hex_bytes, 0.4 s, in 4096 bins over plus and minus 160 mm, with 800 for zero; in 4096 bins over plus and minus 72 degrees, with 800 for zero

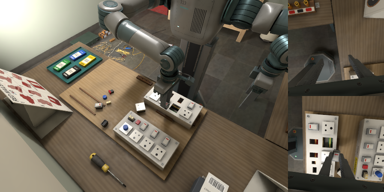R 83 609 432, 0 100 -1, -66 -1 -75, 24. L 431 560 409, 0 100 0, -60 0 -80, 90. Base. Camera 727, -2 79 62, 100 3 0

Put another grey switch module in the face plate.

8FB60A7E480080539FFEF8008008008008008004C8800800800
